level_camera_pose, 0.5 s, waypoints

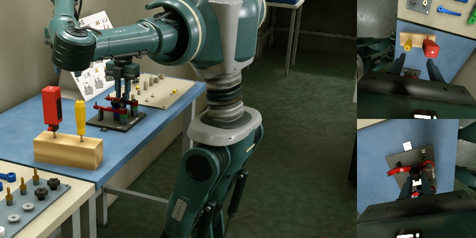R -170 652 1737, 0 100 0, 93 0 -37, 23. L -292 460 1407, 0 100 0, -93 0 37, 56. Base. Camera 734, 2 39 92, 100 -4 0
R457663684500600500593500463023 L427615602500600500407500537056 B500500500

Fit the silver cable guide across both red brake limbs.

R458655693500600500593500462026
